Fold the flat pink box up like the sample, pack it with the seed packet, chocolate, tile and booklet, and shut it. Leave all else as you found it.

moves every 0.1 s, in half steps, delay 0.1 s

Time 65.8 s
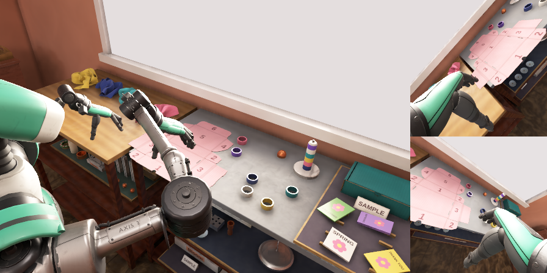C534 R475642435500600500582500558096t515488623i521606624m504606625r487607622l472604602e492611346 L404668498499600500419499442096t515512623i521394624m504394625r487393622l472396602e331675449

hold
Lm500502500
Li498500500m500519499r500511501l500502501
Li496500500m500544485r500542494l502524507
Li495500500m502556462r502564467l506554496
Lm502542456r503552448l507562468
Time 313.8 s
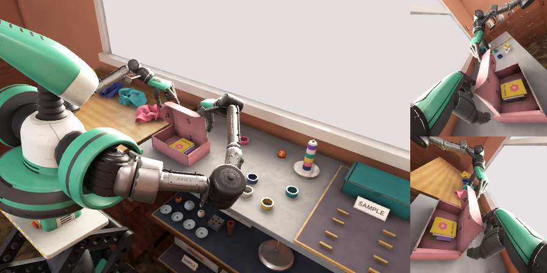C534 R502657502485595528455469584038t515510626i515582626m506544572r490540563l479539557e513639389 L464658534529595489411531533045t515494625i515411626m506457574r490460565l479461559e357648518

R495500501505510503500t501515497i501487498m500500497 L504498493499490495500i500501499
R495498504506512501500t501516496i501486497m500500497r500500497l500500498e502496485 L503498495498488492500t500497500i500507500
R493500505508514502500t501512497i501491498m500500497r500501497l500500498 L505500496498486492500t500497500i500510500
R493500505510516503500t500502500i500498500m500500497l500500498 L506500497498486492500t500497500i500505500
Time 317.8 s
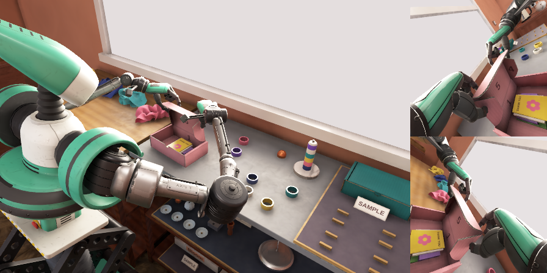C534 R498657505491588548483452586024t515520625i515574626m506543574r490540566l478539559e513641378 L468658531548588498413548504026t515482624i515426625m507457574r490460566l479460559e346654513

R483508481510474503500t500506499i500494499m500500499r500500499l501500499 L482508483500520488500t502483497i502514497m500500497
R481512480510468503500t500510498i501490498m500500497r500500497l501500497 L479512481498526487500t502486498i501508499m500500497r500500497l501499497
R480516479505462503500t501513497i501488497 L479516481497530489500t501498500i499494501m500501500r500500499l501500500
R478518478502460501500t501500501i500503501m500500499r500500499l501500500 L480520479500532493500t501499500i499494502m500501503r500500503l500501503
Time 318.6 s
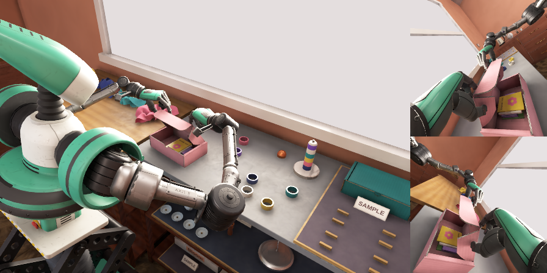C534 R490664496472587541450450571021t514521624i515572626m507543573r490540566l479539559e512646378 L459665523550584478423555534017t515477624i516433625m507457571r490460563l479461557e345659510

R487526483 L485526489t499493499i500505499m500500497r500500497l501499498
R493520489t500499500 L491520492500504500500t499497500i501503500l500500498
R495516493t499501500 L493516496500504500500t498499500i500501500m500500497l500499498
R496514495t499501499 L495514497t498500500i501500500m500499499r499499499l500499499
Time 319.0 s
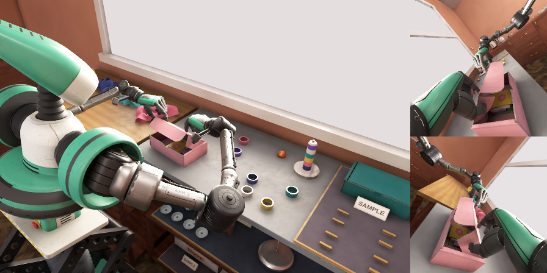C534 R488669493472588538448453571025t516518625i515574626m507543574r490540566l479539559e511647376 L456670521549584476425555538015t516475624i515434625m507457567r491460559l479460554e343661509

R498508496 Lr499499501l500500501
L501504498t499500500i501500500m500500502r500499502l500501502
Li499500500m500500503r500500503l500501503
Ri500500499 Lm500501504r500500503
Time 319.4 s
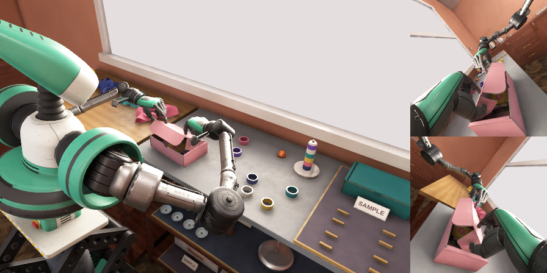C534 R487670492472588538448453571024t516519624i515574626m507543574r490540566l479539559e511647376 L456671520548584475425554538018t515477625i516432625m507456568r490459560l479460555e343661509

Ll500500502
R500500500 L500500500m500500502r500500502
R500502500i500501500 Lm499500502l501500502
Rt499504500i500497500 Li501500500
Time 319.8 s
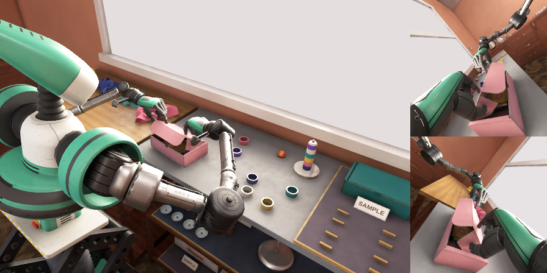C534 R487670492472588538448453571024t516519624i515574625m507543574r490540566l479539559e511647376 L456671520548584475425554538018t514478625i515431625m507457571r490459563l478460557e343661509

Rt500508499i501493500m500500497r500501498l500501498 Lr500500501
R502500501t500511498i501489498r500500497l501500497 Lt500499500
Rt500506499i501494499m500500497l501500497 Lt501498500i500502500
Rm500500497r500500497l501500498 Lt501497499i500503500
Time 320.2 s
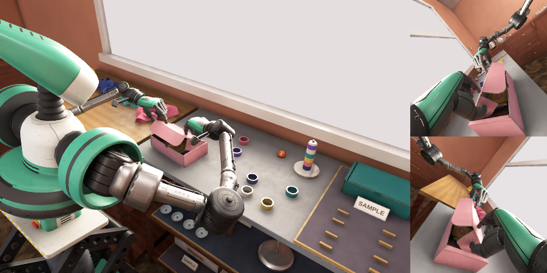C534 R488670492472588538448453571019t516523624i515570625m507543571r490540564l479539557e511647376 L456671520548584475425554538019t514478625i516431625m506457572r490459564l479460558e343661509

Rl500500498 Lt501496499m500499499r500500499l500500499
R495498497491510495500t499502500i500500501 L499496502501508503500t501498500i499500500
R492496493482522492500t500495500i500506501m500500502r500500502l500500502 L498488508505520507500t500504500i499493500m500500501r500501500l500501500
R492494491474528490500t500489501i500511501m500500505r500501503l500500504 L496482511507526508500t500509500i499488500m500500502r500500502l500500501
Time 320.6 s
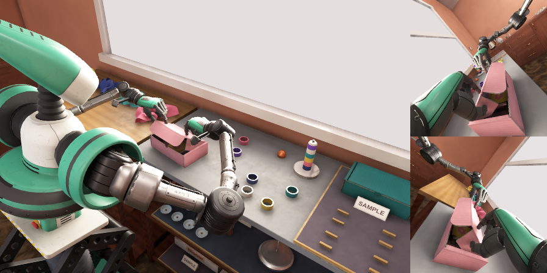C534 R487670492476590536450457575019t515523624i515571625m507543569r490540561l479539555e512644375 L456671521546585474426553542020t515478625i515432625m506456571r490459564l479460558e346660510

R490496490472530489500t500488500i500512500r499501503 L495482513508528509500t500509500i500488500m500500502l500500502
R492494491472530489500i500510500r500500502 L495484513508530509500t500507500m500500502r500500502
R492494491472532489500t500501500i500502500r500500502l500500501 L496482511508528509500
R491492495470534492500t500497500i500505500 L520488509508520514500
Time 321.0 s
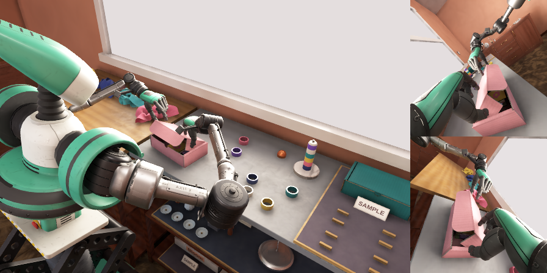C534 R486669489489597521465477591037t515512624i515584625m507543574r490541565l479539559e514638376 L454668523535589471433545559035t515488625i515419625m506457574r490459566l479460559e355655514

R488490498468536496500t501492500i501508499r500500501 L553494507512510519500
R489488499468536500500t500492500i501509499 L576498504514504520500
R489488499468536500500i501507500 L582498501514500520500
R488488500466536499500t500498500 L582498501515500518500
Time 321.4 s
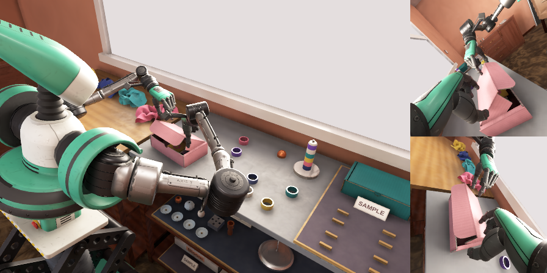C534 R484668488494600501489499599048t515505624i515593624m507543574r490540566l479539559e515635386 L465667525521595476433532567036t515488625i515419625m506457574r490460566l479460560e373647516

R486488501466536499500t500502500i500499501 L580498502517500519500
R486492504474542501500t500505500i500493500e495482553 L568510498514500515500
R487498506487550502500i500493500e496486535 L555524488512498511500
R489500507496554502500i500493500 L545532482509498508500
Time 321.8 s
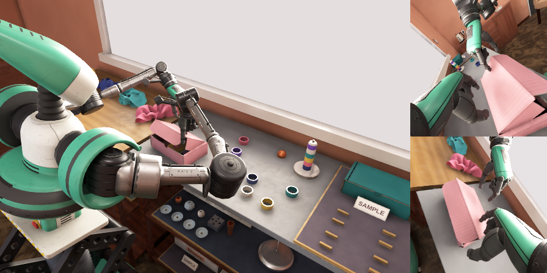C534 R482666488491598483518518597046t515507624i515593625m507543574r490540566l479539559e514632396 L479668526509599486430516570036t515488625i515419625m506457574r490460566l479460560e390639513

R486500508499554502500i500492501 L541532480509500508500
R485500510499554502500t500503500r500500499 L541534480509500508500
R487500511497554501500t500509500i500490501m500500498r500500497l500500498 L541536480509500508500
R488500509496554502500t501514499i501486499m500500497l501500497 L543536481509500508500
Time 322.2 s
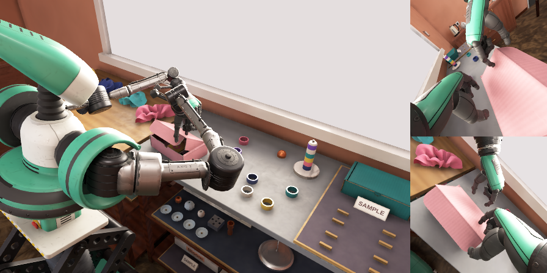C534 R479666490484598487553520582039t515510624i515586626m507543574r490540566l479539559e512632403 L487675522503600492429507570036t515488625i515419625m506457574r490460566l479460560e399637507

R486500508498554503500t501513499i501487499m500500497r500500497 L541534480509500508500
R488502505505538496500t500496500i500501500m499500500r499500500l501500500 L526532483506500506500
R490506501512518486500t500490500i499507500m500500503r500500502l500500502 L507528488
R494510499516504479500t500488500i499508500m500500503 L493530492
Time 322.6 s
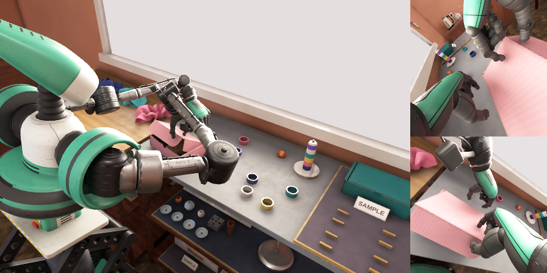C534 R477666492482598494576518562027t515518624i516577625m506543571r490540563l479539557e510633408 L494682519498600497429500571036t515488625i515419625m506457574r490460566l479460560e407635502

R495510497517500478500t500495501i499500500r500500502l500500502e505498491 L490530494
R498510496516500479500i500497500 L492520493
R498508499515502481500t500502501 L498508496
R500508500515502481500t500504500
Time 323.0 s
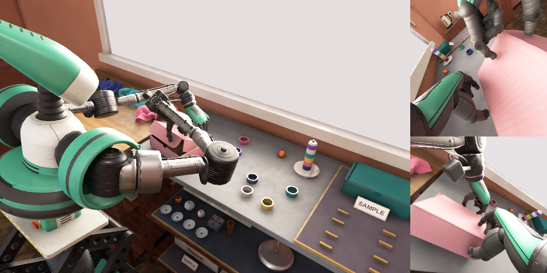C534 R476668492497600506578499562037t515509625i515580625m506543574r490540566l479539559e511633406 L492687517498600497429500571036t515488625i515419625m506457574r490460566l479460560e404639503

R498508499515502481500t500498500i500499500 L500500500
R500508500514502480500t500499500i500499500
R499508502514502480500t500504500i500494500m500500499r500500499l500500499
R499508502516502479500t501508499i501493499m500500497r500500497l500500498
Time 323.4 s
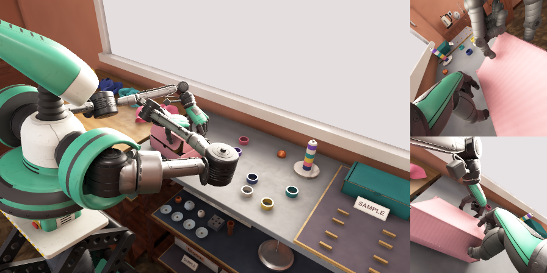C534 R477669492512598518578480560037t515508625i515578625m506543574r490540566l479539559e510635407 L492687517498600497429501571036t515488625i515419625m506457574r490460566l479460560e404639503

R500510500516504479500l500500497
R500510500515504481500t501508499i501494499m500500497r500500497
R500510500514504483500t500507500i500495500m500500497r500501497l501501498
R500512500513504482500i500495500l500501498e494502510
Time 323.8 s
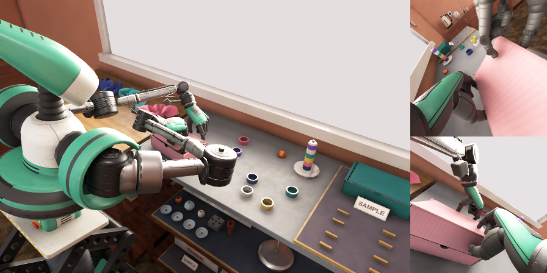C534 R477671492524593527575465555026t515516624i516570624m506543570r490540562l478539557e509636408 L492687517498600497429501571036t515488625i515419625m506457574r490460566l479460560e404639503

R499512502512504484500t500506500i500496500
R499512502510504487500t500507499i500495499 Li500499500
R498516499508504491500t501507499
R499516497504504493500i500495499 Lt501499500
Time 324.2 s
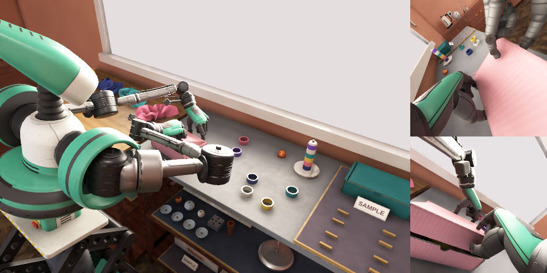C534 R477672493534588533572453550021t514519624i516567624m506543569r490541561l478540555e508637410 L492687517498600497429501571036t514489625i515418625m506457574r490460566l479460560e404639503

R499516497503504495500
R500512500502502497500
hold
Lt502500499
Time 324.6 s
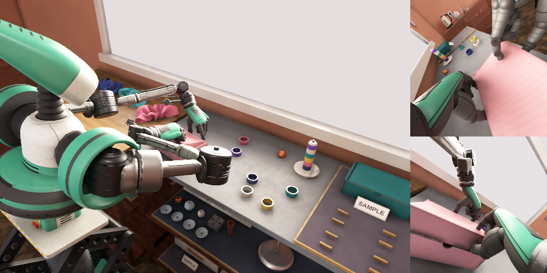C534 R476675492538586535571449548021t514519624i515567624m506543568r490541561l478540555e507639411 L492687517498600497429501571036t514488625i515418625m506457574r490460566l479460560e404639503

hold
Lt502501500i501498500
R503504499494500506500 Lt502506500i501494500
R503504499489500515500 Lt502507500i501493500
R501506498484500521500 Lt501507500i500493500
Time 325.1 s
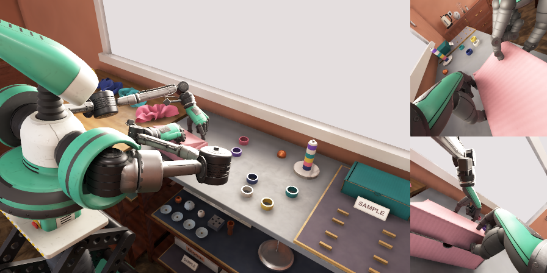C534 R476675492536587534573452549021t514519624i515566624m506543568r490541561l478540555e508639410 L492687517498600497429501571039t515490624i515415625m506457574r490460566l479460560e404639503

R501506498483498522500i500497500 Lt501505500
R499506497481496526500t500502500i500498500
R499504495479494529500t500499500i500500499e510490483
R497504494478494531500t500497500i500501499 Lt500497501i500501500
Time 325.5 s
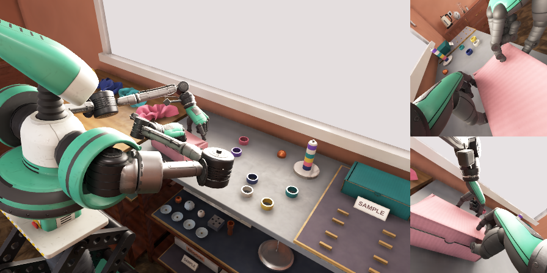C534 R475676491517596520579474556020t515521624i515567625m506543568r490541561l478540555e509638407 L492687517498600497429501571047t516495624i515410625m506457574r490460566l479460560e404639503

R495502493478492531500t500499500i500499500 Lt500491500i500507500m500500498r500500498l500500499
R497504494481494526500t500498500i500499500 Lt500486500i501512500m500500497r500500497l500500497
R498506496486496517500t500497500i501500500 Lt500487499i501512500m500500497l501500497
R498510499490498513500t500495500i500507500m500500501r500500501l500500501 Lt500495500i500507500m500500497r500500497
